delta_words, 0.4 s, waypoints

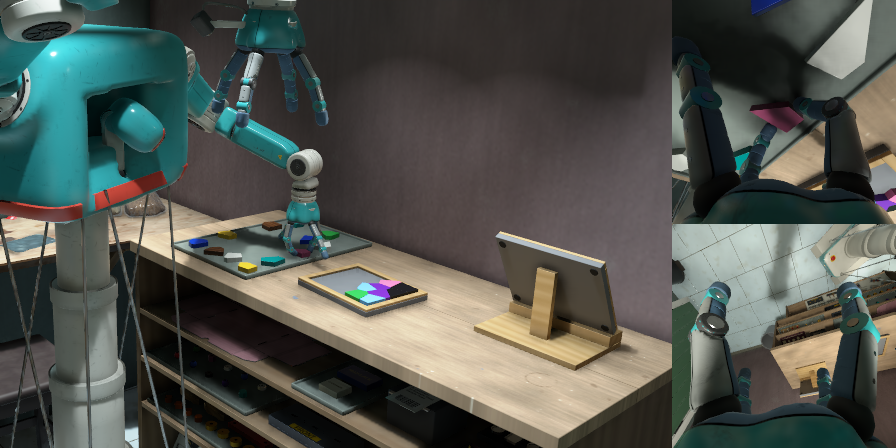R -77 172 1080, 0 100 0, 36 0 93, 126, tips 0 -73 123, 72 0 123, 0 72 123, -72 0 123. L -52 655 1990, 1 100 0, 80 -1 60, 30, tips 0 23 123, 93 0 111, 0 -21 123, -96 0 109. Base. Camera 676, 1 28 96, 100 -5 0

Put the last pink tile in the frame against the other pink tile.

R right 0 L up 3 away 1 tipaway 0 close 19t500496499i503500497m500506498r500500500 B500500500
